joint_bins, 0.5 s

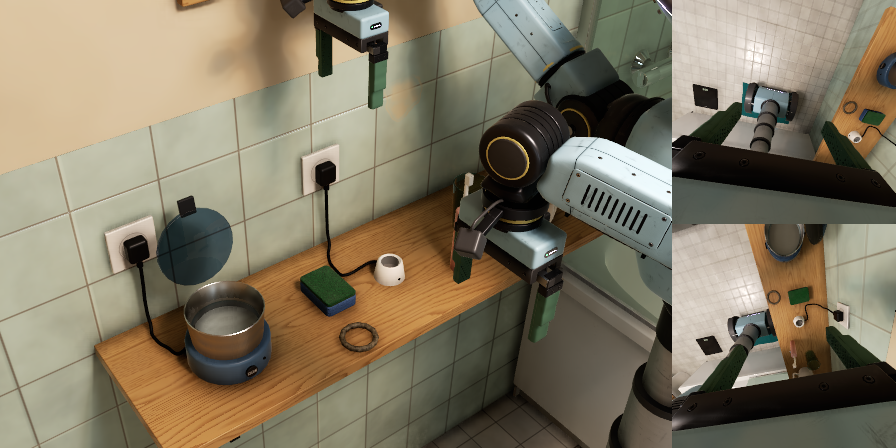R joints -4 123 26 94 -55 105 -162, 338 -439 472, 0 0 -100, 0 -100 0, 110. L joints 115 4 -89 76 -66 98 -106, 420 -44 389, 0 0 -100, 0 -100 0, 110. Torso joints 426. Camera 974 404 1020, -47 -64 -61, -81 59 0

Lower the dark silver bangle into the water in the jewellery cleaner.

128 125 128 131 126 127 130 255 126 129 127 131 127 126 129 255 91
